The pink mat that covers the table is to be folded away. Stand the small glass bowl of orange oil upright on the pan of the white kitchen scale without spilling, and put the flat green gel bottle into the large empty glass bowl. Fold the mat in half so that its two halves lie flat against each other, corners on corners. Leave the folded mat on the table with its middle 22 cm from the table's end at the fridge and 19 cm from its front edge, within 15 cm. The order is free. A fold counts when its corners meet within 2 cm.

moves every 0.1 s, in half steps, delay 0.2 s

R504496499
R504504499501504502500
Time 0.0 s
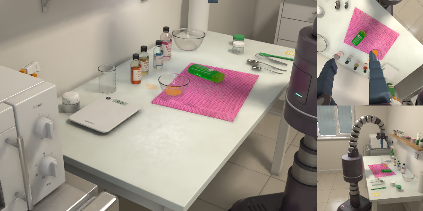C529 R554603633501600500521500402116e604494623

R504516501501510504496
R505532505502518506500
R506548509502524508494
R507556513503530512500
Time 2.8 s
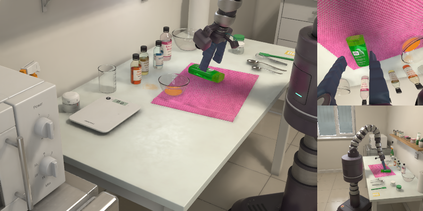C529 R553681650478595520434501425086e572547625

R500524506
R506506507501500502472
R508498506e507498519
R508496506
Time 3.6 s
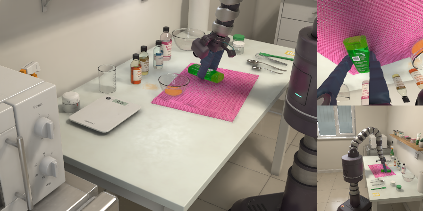C529 R553688653477595520433499426064e571553631

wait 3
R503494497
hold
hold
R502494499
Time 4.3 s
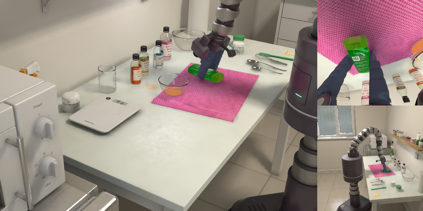C529 R553688653477595520433499426064e571553631

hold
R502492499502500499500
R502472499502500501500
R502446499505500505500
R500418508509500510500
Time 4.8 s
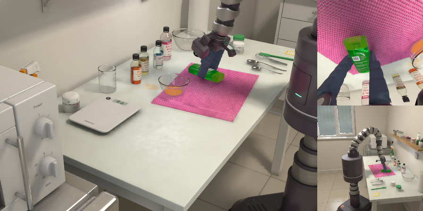C529 R553687653477595520433500426064e571553630

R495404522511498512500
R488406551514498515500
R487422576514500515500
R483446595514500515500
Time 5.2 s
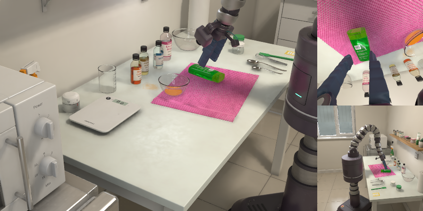C529 R552672655470592525434499425064e578540626

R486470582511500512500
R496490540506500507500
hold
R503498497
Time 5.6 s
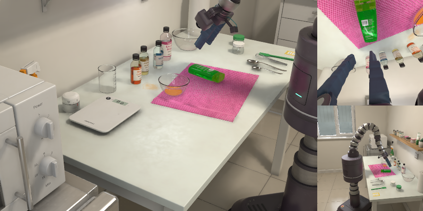C529 R549660673461586533435499424054e586534634

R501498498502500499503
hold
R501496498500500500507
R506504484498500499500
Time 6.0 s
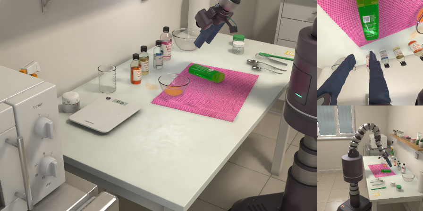C529 R548660674460585534435500424057e586534634

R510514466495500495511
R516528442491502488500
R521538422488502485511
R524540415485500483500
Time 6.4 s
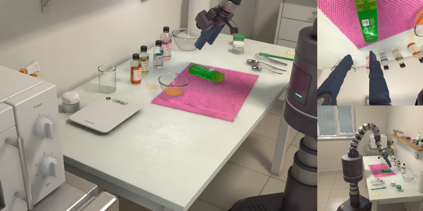C529 R550663669463587531435500424072e583535631

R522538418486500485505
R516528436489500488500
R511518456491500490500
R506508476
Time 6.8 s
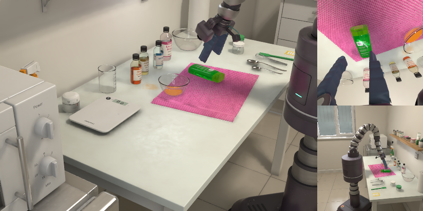C529 R554671654473593525434500425086e578538624

hold
hold
R500496500498500501500
hold
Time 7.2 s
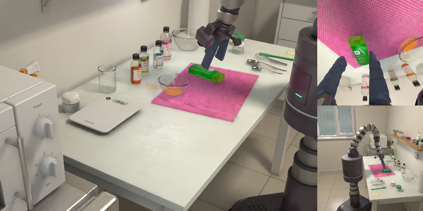C529 R555674648477595521434501425086e576540621

R502498499
R499510502
R494528508
R488544511
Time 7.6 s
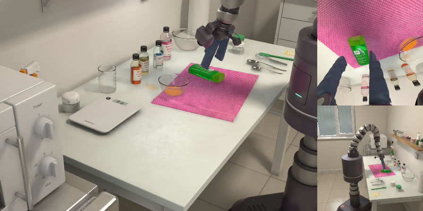C529 R555674648477595520434500425086e577540623

R487552514
R487544512501498502500
R492534508501498502484
R500518506
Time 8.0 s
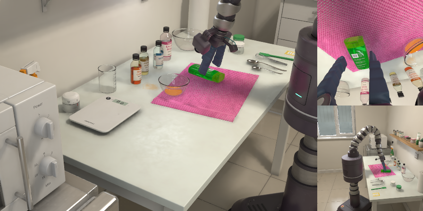C529 R552684651477595520434500425086e571551627

R506504507501500502475
R510496506
R510496506
R507496504
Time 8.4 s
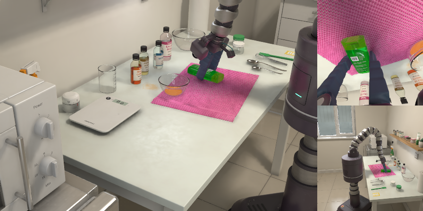C529 R552688652476595520434500424064e570554629

hold
hold
hold
R500472500502500501500
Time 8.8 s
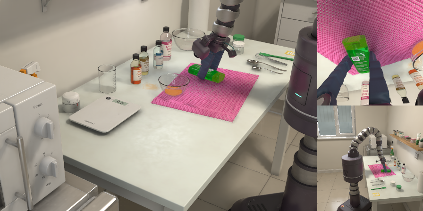C529 R553688653476595520434500424064e571554630

R500446500505500505500
R498418509509500510500
R495400522512500513500
R490402550514500515500e548432502
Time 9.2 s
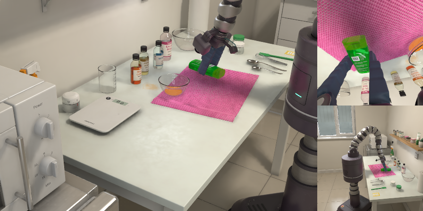C529 R553679654472593523435499424064e575546627

R489422575514500515500e542454526
R482446598514500515500e531480548
R483466608514500515500
R484478612514500515500
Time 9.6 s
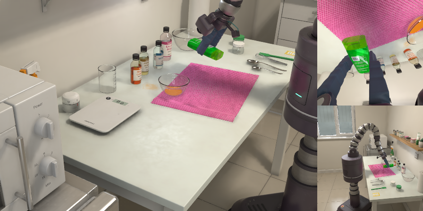C529 R549662669462587531435499424064e585535633

R483482610514500513500
R480480613514500515500
R479480611514500515500
R483482610514500515500
